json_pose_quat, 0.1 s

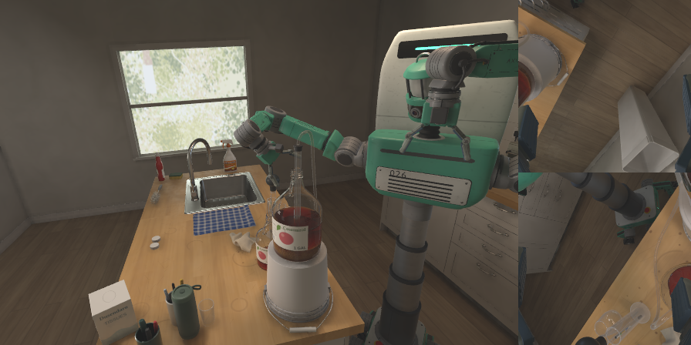R 335 -412 1321, -45 50 -74, 72 -28 -63, 116. L 399 39 1469, 0 0 -100, 0 100 0, 116. Base. Camera 1195 82 1709, -75 -55 -36, -58 82 -5
{"right": {"position": [0.335, -0.412, 1.321], "rotation": [0.356, -0.797, -0.483, 0.067], "gripper": 0.116}, "left": {"position": [0.399, 0.039, 1.469], "rotation": [0.001, 0.000, -1.000, -0.001], "gripper": 0.116}, "base": [0.000, 0.000, 0.000]}

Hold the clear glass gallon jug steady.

{"right": {"position": [0.334, -0.415, 1.325], "rotation": [0.350, -0.796, -0.492, 0.049]}}
